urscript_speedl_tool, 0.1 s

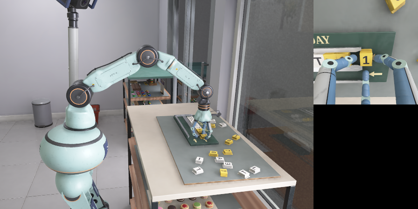R 251 618 1372, 0 100 0, -38 0 -93, 46, tips 0 -33 146, 27 16 146, -25 15 146. Base. Camera 658, 0 31 95, 100 -1 0

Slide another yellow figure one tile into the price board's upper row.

speedl(in_tool([0.000, 0.000, -0.071, 0.00, 0.00, 0.00]), a=5)
rq_move(172)
set_thumb([0.000, 0.000, 0.000])
set_index([0.000, 0.000, 0.000])
set_middle([0.000, 0.000, 0.000])
set_base([0.000, 0.000, 0.00])
